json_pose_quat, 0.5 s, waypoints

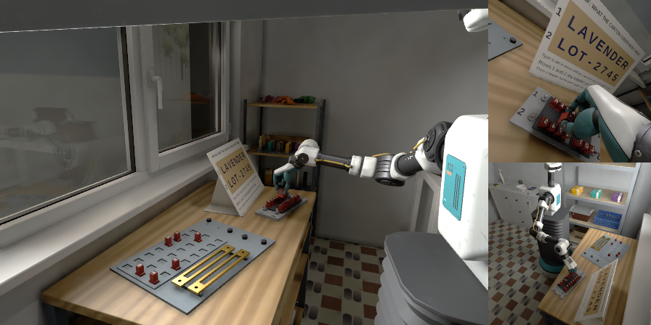R 478 -633 100, 0 0 -100, 92 -38 0, 5, tips 15 32 124, 16 60 125, 7 44 70, -10 41 62, -22 39 56. Base. Camera 346 625 544, 22 -94 -25, -97 -24 2
{"arm": {"position": [0.478, -0.633, 0.100], "rotation": [0.002, -0.831, -0.556, 0.001], "gripper": 0.005, "thumb": [0.015, 0.032, 0.124], "index": [0.016, 0.060, 0.125], "middle": [0.007, 0.044, 0.070], "ring": [-0.010, 0.041, 0.062], "little": [-0.022, 0.039, 0.056]}, "base": [0.000, 0.000, 0.000]}

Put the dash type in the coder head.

{"arm": {"position": [0.441, -0.684, 0.086], "gripper": 0.000, "thumb": [0.016, 0.036, 0.124], "index": [0.016, 0.057, 0.125], "ring": [-0.010, 0.041, 0.061]}}
